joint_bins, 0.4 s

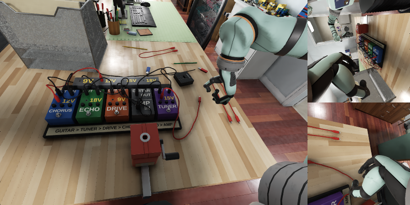R joints 123 106 -106 123 -102 113 -20, 384 -356 162, 35 24 -91, -87 -27 -41, 11, tips 14 23 90, 14 56 91, 6 37 62. L joints 135 113 -115 89 -47 84 24, 498 425 300, 73 -23 -64, 29 96 -1, 20, tips 13 -17 91, 14 -62 92, 5 -37 62. Torso joints 164. Base. Head -24 38. Camera 190 -35 482, 55 -33 -77, -40 -91 10

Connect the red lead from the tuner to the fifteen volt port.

142 97 87 140 59 135 132 38 128 128 128 128 128 128 128 128 128 128 128 128 128 128 128 128 62 128 128 128 128 128 128 128 128 128 128 128 128 128 128 128
